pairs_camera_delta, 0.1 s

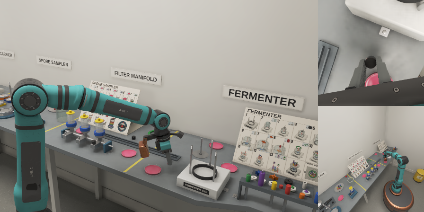R 51 268 1341, 23 91 34, 7 33 -94, 23. Base. Camera 745, 3 -94 -33

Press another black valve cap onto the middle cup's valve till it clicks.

position x=-74 y=-45 z=+12 rotation rx=+0.2 ry=-5.7 rz=-1.9 grip=-22 | base forward=+0 left=+0 turn_left=+0.0
